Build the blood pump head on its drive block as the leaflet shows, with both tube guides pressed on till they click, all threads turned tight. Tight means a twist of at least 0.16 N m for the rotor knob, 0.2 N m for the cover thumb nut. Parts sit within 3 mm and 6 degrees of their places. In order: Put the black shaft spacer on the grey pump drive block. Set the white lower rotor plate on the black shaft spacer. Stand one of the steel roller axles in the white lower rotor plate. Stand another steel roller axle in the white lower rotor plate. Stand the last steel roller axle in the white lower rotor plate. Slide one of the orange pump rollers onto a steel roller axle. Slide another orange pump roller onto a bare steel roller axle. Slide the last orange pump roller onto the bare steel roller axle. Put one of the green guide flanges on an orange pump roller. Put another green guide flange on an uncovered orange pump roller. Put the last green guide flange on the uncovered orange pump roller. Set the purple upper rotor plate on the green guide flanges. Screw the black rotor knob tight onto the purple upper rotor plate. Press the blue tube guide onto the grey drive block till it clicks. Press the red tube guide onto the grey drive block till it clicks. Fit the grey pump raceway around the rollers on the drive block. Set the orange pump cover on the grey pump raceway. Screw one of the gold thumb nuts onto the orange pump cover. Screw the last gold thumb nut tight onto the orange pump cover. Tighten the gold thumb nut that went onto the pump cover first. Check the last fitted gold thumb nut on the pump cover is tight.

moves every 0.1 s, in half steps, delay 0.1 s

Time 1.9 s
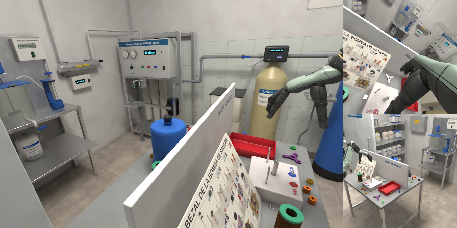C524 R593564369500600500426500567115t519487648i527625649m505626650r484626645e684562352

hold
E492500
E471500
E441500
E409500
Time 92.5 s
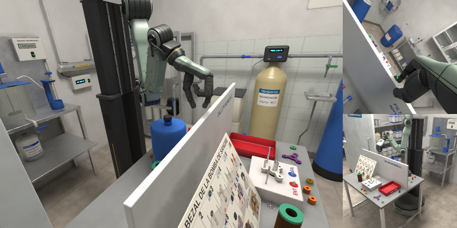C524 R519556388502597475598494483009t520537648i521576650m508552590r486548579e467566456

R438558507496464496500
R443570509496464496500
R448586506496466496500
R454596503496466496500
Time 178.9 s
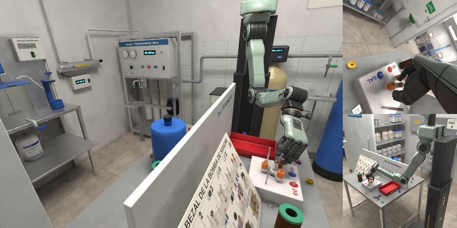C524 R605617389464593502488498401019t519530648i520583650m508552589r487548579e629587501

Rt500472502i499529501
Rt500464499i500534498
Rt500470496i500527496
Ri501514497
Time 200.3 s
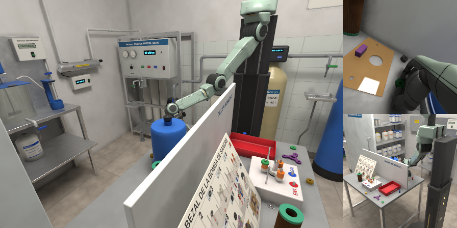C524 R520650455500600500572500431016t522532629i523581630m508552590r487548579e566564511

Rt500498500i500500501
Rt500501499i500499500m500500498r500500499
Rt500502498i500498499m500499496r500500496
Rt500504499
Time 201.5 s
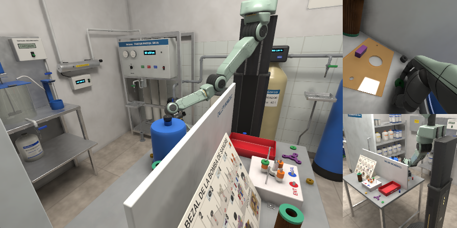C524 R519649455500600500572500430012t523534628i524578630m508552580r487549571e566565511

R493430495498512498500t500503499r500501499
R493416495496518497500m500501499
R495402493493522495500
R499398494493522493500
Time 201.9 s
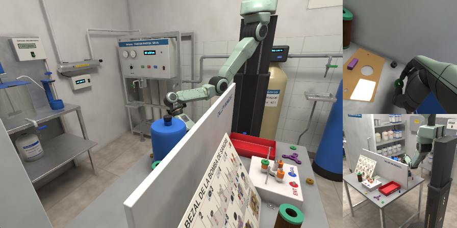C524 R518632454501600497564497423012t523534629i524577630m508553578r487551569e570570514

R501394494495522495500
R503396490501522494500
R502396482505524493500
R498400468507524493500
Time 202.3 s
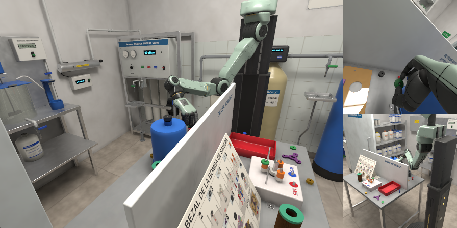C524 R519609452504600495549494413012t523534629i524577630m508554578r487551569e572572516

R492406455511524495500
R489412441516524498500
R488418433518524500500
R491422427518526502500
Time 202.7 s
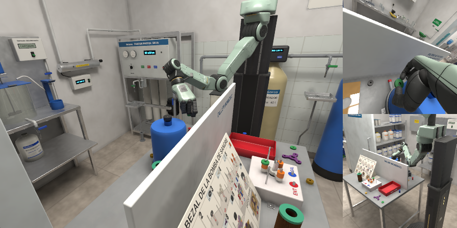C524 R517588442506600504532502405012t523534629i524577630m508554578r487551569e567565509

R496426422519528506500
R506432421519528510500
R515436424518526514500
R523442429516526516500
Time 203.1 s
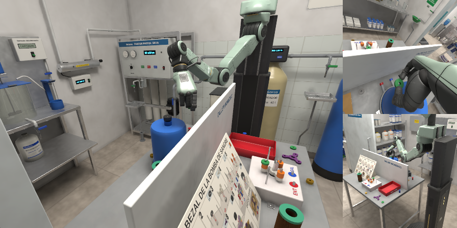C524 R517572425504598518510518402012t523534629i524577630m508554578r487551569e565552494

R530450436514528518500
R537458441511528521500
R544466446509528521500
R552474449506530519500
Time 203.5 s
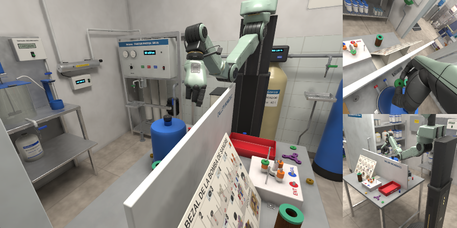C524 R524561411496596528486527405012t523534629i524577630m508554578r487551569e571545480

R559484452504530520500
R569502455502530518500
R579518458500532514500
R582536462497530510500
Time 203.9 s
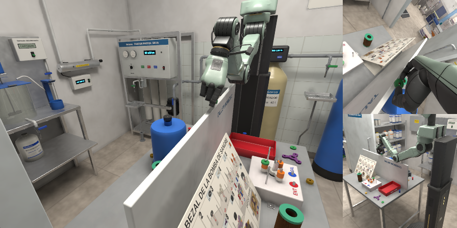C524 R537559401491594532460526412012t523534629i524577630m508554578r487551569e584546471

R580552466497526508500
R575564469495524505500
R573568469492522503500
R571570471490522501500
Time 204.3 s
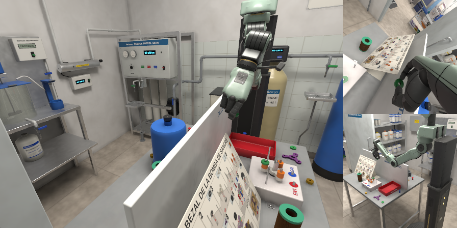C524 R555572393493595531441521422012t523534629i524577630m508554578r487551569e599554469

R571570471490522501500
R569572471488522499500
R569572469486520500500
R569572469484520500500
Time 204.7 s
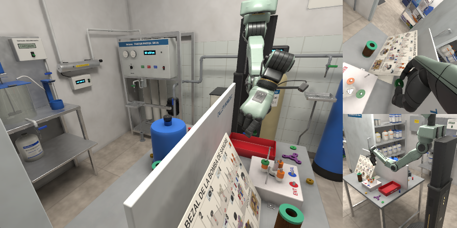C524 R571588386497597523428514432012t523534629i524577630m508554578r487551569e610562471

R569572471482520500500
R567570473482520500500
R567570475482518498500
R562566480482516498500
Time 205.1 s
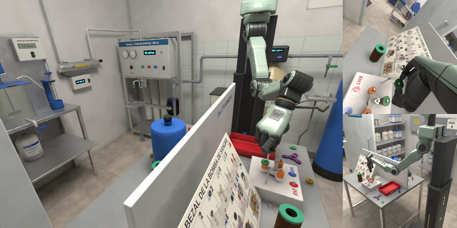C524 R586604379499599511418506443012t523534629i524577630m508554578r487551569e620568475

R551562486486512498500
R531552492490506499500
R516542496
R504524500498502500500
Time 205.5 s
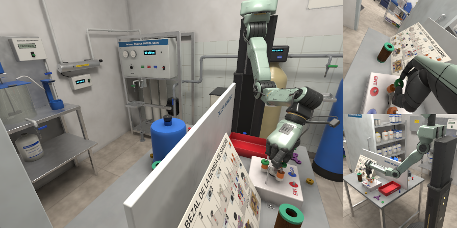C524 R596617376501600502414501448012t523534629i524577630m508554578r487551569e626572479

R500506500
hold
hold
R500498500505500491500
R498500500508498485500
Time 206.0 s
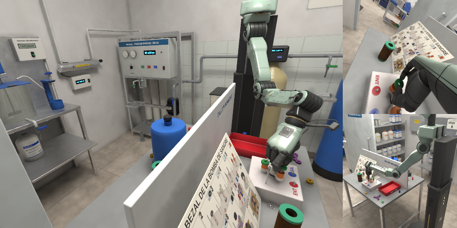C524 R596619376501600501414501449012t523534629i524577630m508554578r487551569e627573479

R496498499510498483500
R498500500510500485500
R500500500507500491500
R500504502
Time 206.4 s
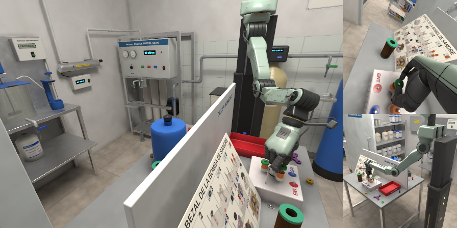C524 R597619376512599508415515449012t523534629i524577630m508554578r487551569e623569475

R500504500
R500506500
R500510500
R500512500
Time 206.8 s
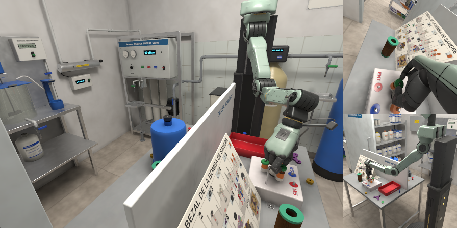C524 R597620376513599510415517449012t523534629i524577630m508554578r487551569e623568475

R500514500
R500514500
R500510500
R500506500
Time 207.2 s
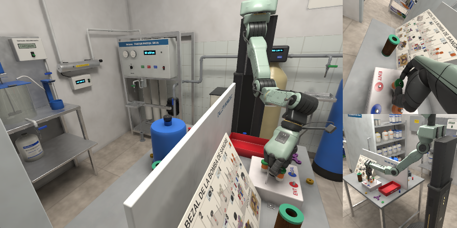C524 R597623376514599510415517449012t523534629i524577630m508554578r487551569e623568475

R500504500
hold
hold
hold
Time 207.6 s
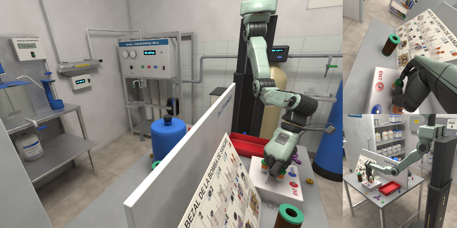C524 R597624376513599510415517449012t523534629i524577630m508554578r487551569e623568475

Rt500502499i500498500
Rt501500500i500499500
Rt500499500i500501500
hold
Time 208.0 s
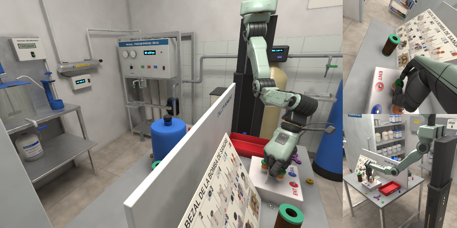C524 R597624376513599510415517449012t523534629i524577630m508554578r487551569e623568475

Rt500498500i500502500
Rt500498500i500502500
Rt500495500i500505500m500500501r500500501
Rt500495500i499506500m500499506r500499505
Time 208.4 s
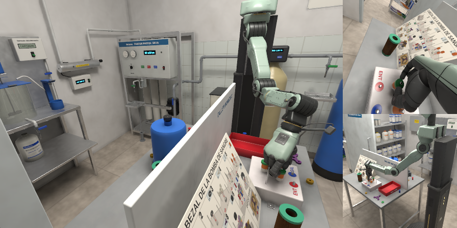C524 R597624376513599510415517449015t523532629i524579630m508554578r487551569e623568475

Rm500500507r500499506
Rm500500507r500499506
R498500500t499499500m500500503r500499505
Rm500500504r500499504
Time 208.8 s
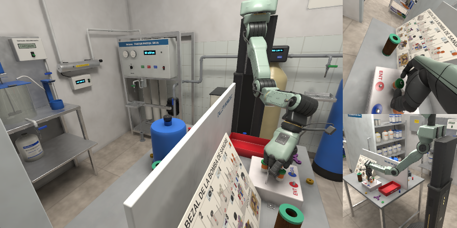C524 R597624376513599510415516449023t523527629i523585630m508553584r487549575e623568475

Rm500500505
R496498500500500498500m500500506
Rm499501506
R494500499m499502505
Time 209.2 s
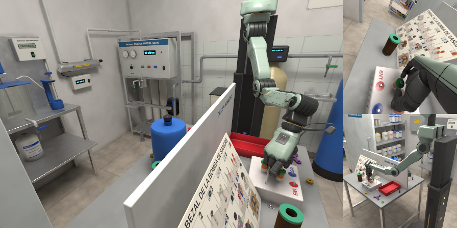C524 R598624376513599509415516449023t522527629i523585630m508551588r487548579e623569475

R494488499i499501500
R494468497
R504460500500492500500
R525468507500480502500
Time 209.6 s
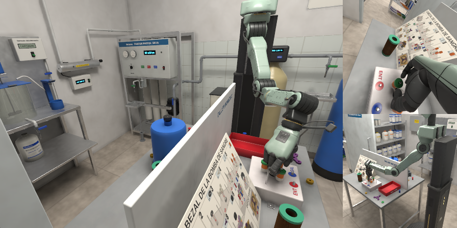C524 R597621376513599509415516449023t522527629i522586630m507552592r487548579e623569475

R544486517500472502500m500500499
R553500522498468502500m501500498
R556508525499464504500m501499497
R552512528499464504500
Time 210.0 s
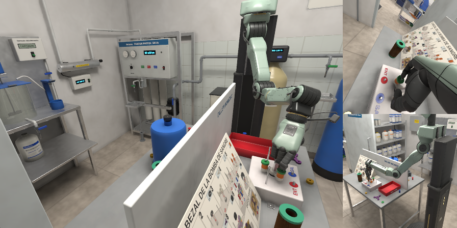C524 R605617380509599511427514434024t522527629i522586630m508553592r487548579e626574481

R548514530498464502500
R545512535498464502500
R541512539498464500500
R538514544498464498500
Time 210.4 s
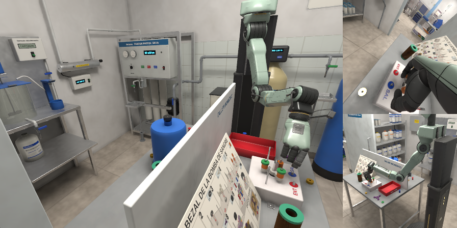C524 R616620386503599511448511415024t522527629i522586630m508552590r487548579e630581491

R534518546500464496500
R532518548500464496500
R532518548500464496500
R534518548499464494500
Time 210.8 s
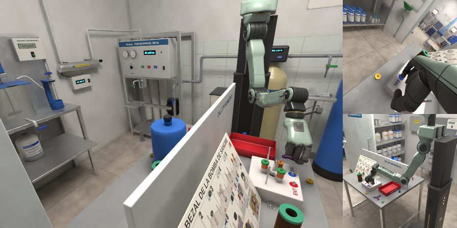C524 R624623397501600510474510404024t522527629i522586630m508552590r487548579e630588504

R534518548500464496500
R536518548500464498500
R538518546500464498500
R536518546498464498500
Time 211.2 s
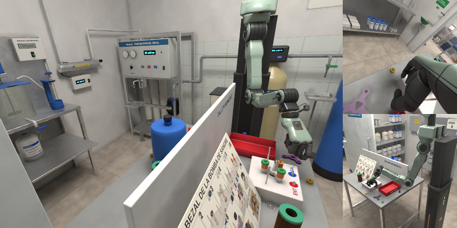C524 R632627407500600509502509400024t522527629i522586630m508552590r487548579e630592514

R536518546498466496500
R536516546498466496500
R534516546498464498500
R534518546498464498500
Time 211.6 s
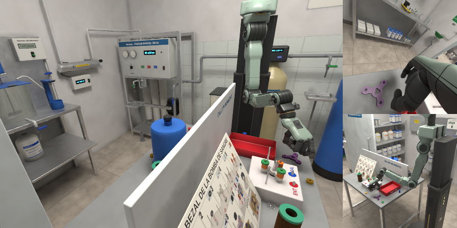C524 R640631418499600507529507405024t522527629i522586630m508552590r487548579e631595524

R534518546498464496500
R534518548498464496500
R536518548500464496500
R538516548500464498500
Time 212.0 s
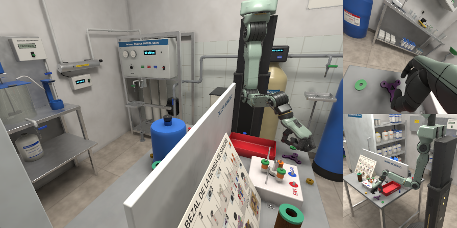C524 R648635428499600504555504417024t522527629i522586630m508552590r487548579e631596532

R538516548498464498500
R536518550498464498500
R534518548498466498500
R531518542500470496500
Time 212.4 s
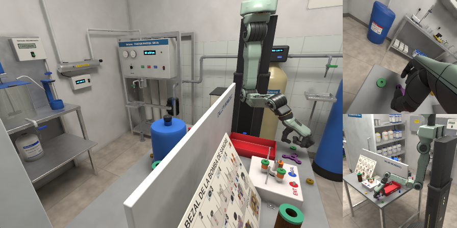C524 R657639439499600501576502435024t522527629i522586630m508552590r487548579e632597538

R524524533500476498500
R515530522500486498500
R507526511500492498500
R500514504
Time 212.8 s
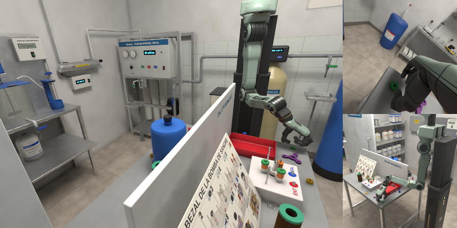C524 R662644447500600500587500450024t522527629i522586630m508552590r487548579e632597543

hold
hold
hold
R500510500
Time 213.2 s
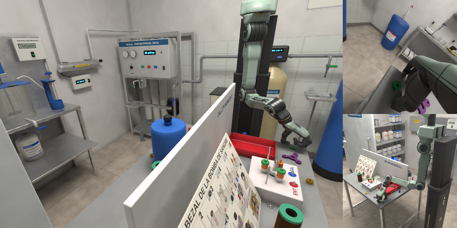C524 R662646447500600500588500452024t522527629i522586630m508552590r487548579e632597543

R500520500
R500524500
R500520500500502500500
R500512500
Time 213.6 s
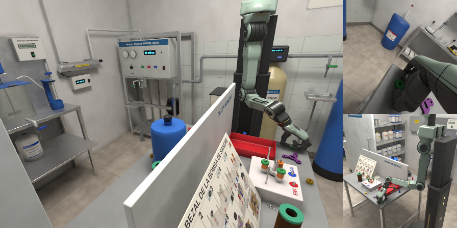C524 R662650447500600500587500452024t522527629i522586630m508552590r487548579e632597543

Ri500500501
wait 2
Rt500503500i500498501
Rt500505500i500496501
hold
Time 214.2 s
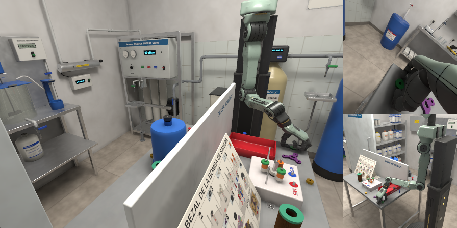C524 R663650447501600500587499451022t522528629i523585629m508552590r487548579e632597543

Ri500496501
Rt500502500i500496501
Ri500496501
Rt500502500i500496501
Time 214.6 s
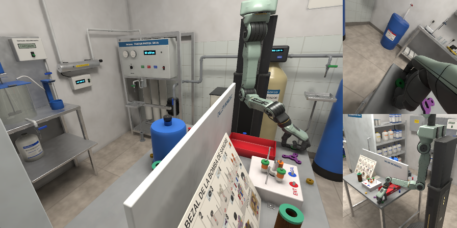C524 R663650447501600500587499451015t522532628i523580630m508552590r487548579e632597543

Rt500503500i500496501
Rt501500500i500500501m500500499
Rt500502499i500498499m500500497r500500497
Rm500499496
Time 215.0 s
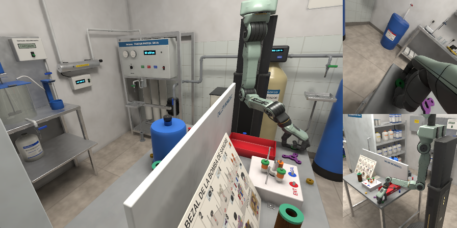C524 R663650447501600500587499451013t522533629i523578630m508552589r487548579e632597543

Rt500504499i500497500m500500496r500500496
Rm500500496r500500497
Rm500500496r500500497
Rm500500496r500500497
